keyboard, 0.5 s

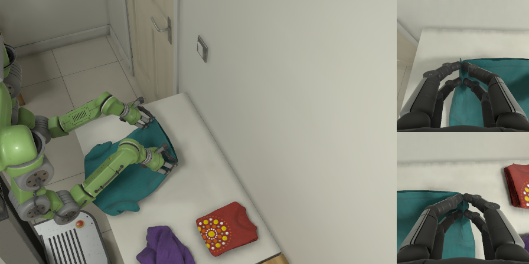R -44 1498 976, 60 75 29, 43 0 -90, 0, tips 18 -7 147, 18 7 148, -18 8 148, -18 -8 147. L -152 1499 1203, 60 75 29, 43 0 -90, 0, tips 18 5 147, 18 -10 147, -18 -9 148, -18 7 147. Base. Camera 1658, 4 79 61, 100 -5 0

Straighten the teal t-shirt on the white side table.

R> d30 f35 w15 k3 j6 L> d31 f36 w15 k3 j6
